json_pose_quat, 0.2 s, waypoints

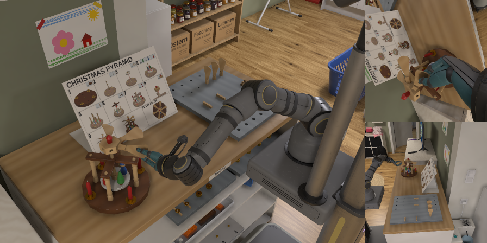R 356 506 197, 96 25 12, 19 -31 -93, 0, tips 14 34 105, 21 43 106, 6 44 105. Base. Camera -309 976 971, 56 -54 -63, -69 -72 1
{"arm": {"position": [0.356, 0.506, 0.197], "rotation": [0.501, -0.590, 0.307, -0.554], "gripper": 0.000, "thumb": [0.014, 0.034, 0.105], "index": [0.021, 0.043, 0.106], "middle": [0.006, 0.044, 0.105]}, "base": [0.000, 0.000, 0.000]}

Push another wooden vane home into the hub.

{"arm": {"position": [0.363, 0.500, 0.197], "rotation": [0.524, -0.603, 0.280, -0.532], "thumb": [0.017, 0.051, 0.098], "index": [0.019, 0.039, 0.104], "middle": [0.005, 0.038, 0.102]}}
